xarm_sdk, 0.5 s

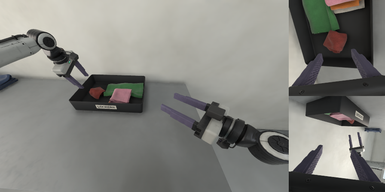R 420 -69 242, 62 77 -15, -78 63 2, 79. L 611 430 181, 36 1 -93, -93 -4 -36, 80. Base. Head 6 43. Camera 153 8 514, 73 7 -68, 10 -100 0
right.set_servo_cartesian([419.9, -69.4, 242.0, 170.3, 81.5, -138.6])
right.set_gripper_position(525)
left.set_servo_cartesian([610.8, 429.8, 180.9, -159.1, -0.2, -87.7])
left.set_gripper_position(534)
base.move(0.0, 0.0, 0.0)
head.move(5.7, 43.0)

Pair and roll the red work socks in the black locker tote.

right.set_servo_cartesian([419.9, -69.3, 242.0, 170.4, 81.5, -138.5])
left.set_servo_cartesian([568.0, 405.5, 207.7, -158.7, -1.3, -88.1])
left.set_gripper_position(585)
head.move(5.8, 42.9)
